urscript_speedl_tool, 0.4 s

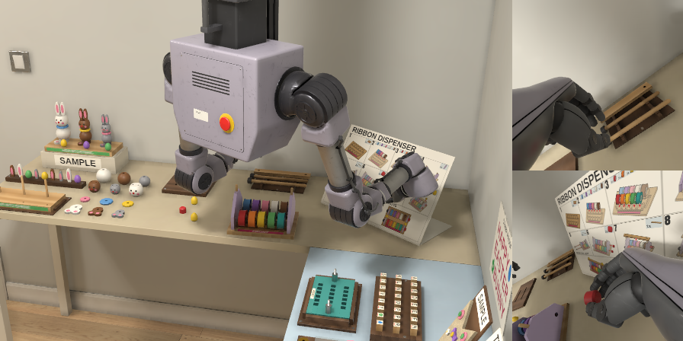R 351 894 1876, -88 40 26, 39 31 87, 16, tips 15 32 124, 22 64 125, 5 62 125, -12 43 56, -28 40 51. L 20 866 2154, 4 98 17, -23 18 -96, 20, tips 15 -29 125, 22 -65 126, 5 -64 125, -11 -40 67, -27 -37 59. Base. Camera 1849, 0 40 92, 100 0 0

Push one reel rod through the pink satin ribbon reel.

speedl(in_tool([0.000, 0.000, 0.000, 0.00, 0.00, 0.00]), a=5) # right
rq_move(253) # right
set_thumb([0.000, 0.000, 0.000]) # right
set_index([0.000, 0.000, 0.000]) # right
set_middle([0.000, 0.000, 0.000]) # right
set_ring([0.000, 0.000, 0.000]) # right
set_little([0.000, 0.000, 0.000]) # right
speedl(in_tool([0.018, -0.042, 0.092, 0.00, 0.00, -0.01]), a=5) # left
rq_move(201) # left
set_thumb([0.000, 0.000, 0.000]) # left
set_index([0.000, 0.000, 0.000]) # left
set_middle([0.000, 0.000, 0.000]) # left
set_ring([0.000, 0.000, 0.000]) # left
set_little([0.000, 0.000, 0.000]) # left
set_base([0.000, -0.001, 0.000])
